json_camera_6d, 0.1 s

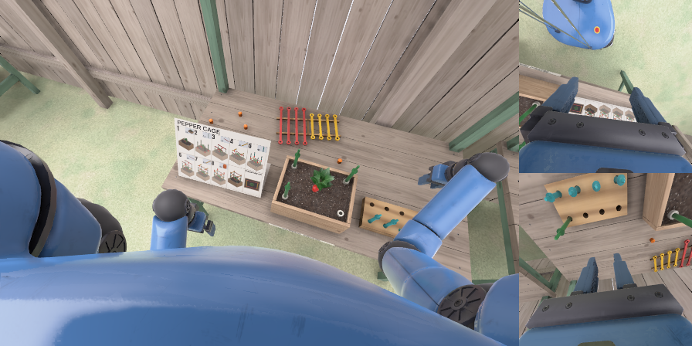R 577 33 779, 7 21 98, -95 -29 13, 31. L -199 173 716, 0 44 90, -98 -17 9, 94. Base. Camera 1699, 0 -44 -90
{"right": {"position": [0.577, 0.033, 0.779], "rotation": [-0.307, 0.935, -0.174, -0.949, -0.288, 0.129], "gripper": 0.031}, "left": {"position": [-0.199, 0.173, 0.716], "rotation": [-0.194, 0.879, -0.435, -0.981, -0.173, 0.086], "gripper": 0.094}, "base": [0.000, 0.000, 0.000]}

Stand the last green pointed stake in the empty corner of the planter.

{"right": {"position": [0.624, 0.054, 0.777], "rotation": [-0.308, 0.935, -0.173, -0.949, -0.287, 0.133], "gripper": 0.031}, "left": {"position": [-0.199, 0.173, 0.715], "rotation": [-0.194, 0.879, -0.435, -0.981, -0.173, 0.086], "gripper": 0.094}, "base": [0.000, 0.000, 0.000]}
